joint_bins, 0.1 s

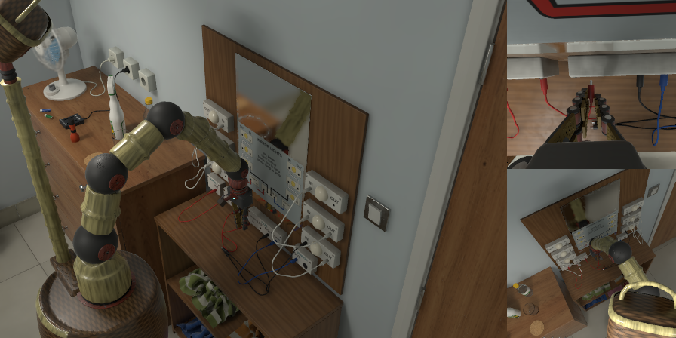R joints -6 20 38 87 -1 30 5, 611 55 85, 7 0 -100, 2 -100 0, 10. Torso joints 236. Base. Camera -299 -1181 1513, 49 63 -60, 79 -62 0

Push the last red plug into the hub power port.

128 129 128 127 128 129 128 0 128 128 128 128
